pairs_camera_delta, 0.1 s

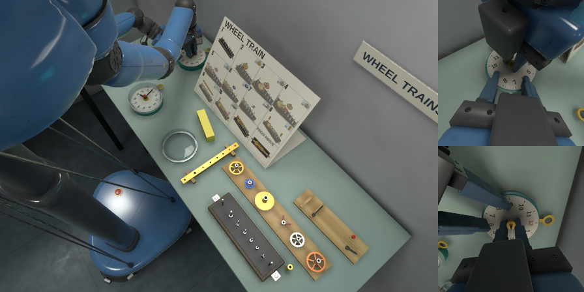R -119 -403 1254, 1 47 88, 75 -59 30, 19. L -166 -411 1257, 75 44 50, -20 87 -46, 50. Base. Camera 955, -1 -47 -88

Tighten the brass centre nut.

R: position x=+1 y=+1 z=+1 rotation rx=+0.2 ry=+9.3 rz=+17.5 grip=-19 | L: position x=-1 y=+4 z=+6 rotation rx=+0.0 ry=-0.6 rz=+0.4 grip=-1 | base forward=+0 left=+0 turn_left=+0.0
